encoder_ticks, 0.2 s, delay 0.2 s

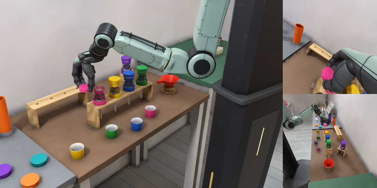R joints -56 -1 112 -25 -84 42, 404 343 212, 0 1 -100, 98 18 1, 45, tips 19 22 148, 31 86 150, 8 87 150, -13 50 69. Torso joints 825. Camera -603 738 733, 74 -49 -47, -54 -84 2
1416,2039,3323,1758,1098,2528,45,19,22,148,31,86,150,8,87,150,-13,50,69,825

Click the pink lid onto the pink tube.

1514,1987,3399,1804,1108,2433,30,21,44,144,30,75,148,7,76,147,-13,51,68,825
